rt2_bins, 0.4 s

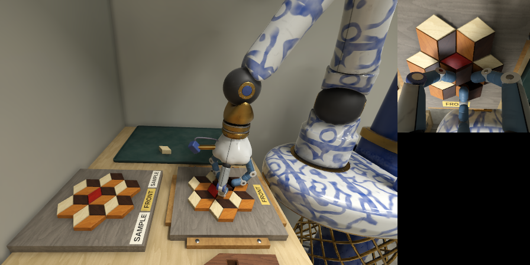R 362 106 29, 0 -1 -100, -45 -89 1, 26, tips 0 -24 133, 20 11 133, -15 9 130. Base. Camera 462 467 338, -5 -91 -41, -100 3 5

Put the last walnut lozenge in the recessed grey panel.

0 128 128 128 128 128 128 203 128 124 130 132 133 130 127 128 128 128 128 128
